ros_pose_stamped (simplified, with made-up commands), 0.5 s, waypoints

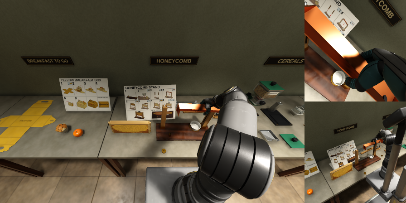R 414 -133 311, -9 5 -100, 100 -1 -9, 21, tips 13 23 102, 20 63 104, 4 51 102. Base. Head 0 45. Camera 20 159 784, 71 0 -71, 0 -100 0
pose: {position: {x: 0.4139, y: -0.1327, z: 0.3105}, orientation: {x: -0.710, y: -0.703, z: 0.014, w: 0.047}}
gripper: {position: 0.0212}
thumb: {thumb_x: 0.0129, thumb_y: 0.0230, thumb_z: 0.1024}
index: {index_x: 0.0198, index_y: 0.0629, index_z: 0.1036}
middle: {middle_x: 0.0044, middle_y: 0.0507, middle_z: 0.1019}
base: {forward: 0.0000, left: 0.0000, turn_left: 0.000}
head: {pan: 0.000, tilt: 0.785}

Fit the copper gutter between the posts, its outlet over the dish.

pose: {position: {x: 0.4843, y: -0.0862, z: 0.3131}, orientation: {x: -0.712, y: -0.700, z: 0.013, w: 0.044}}
gripper: {position: 0.0062}
thumb: {thumb_x: 0.0150, thumb_y: 0.0539, thumb_z: 0.0895}
index: {index_x: 0.0186, index_y: 0.0474, index_z: 0.1012}
middle: {middle_x: 0.0043, middle_y: 0.0415, middle_z: 0.0997}
base: {forward: 0.0000, left: -0.0001, turn_left: 0.000}
head: {pan: -0.002, tilt: 0.784}
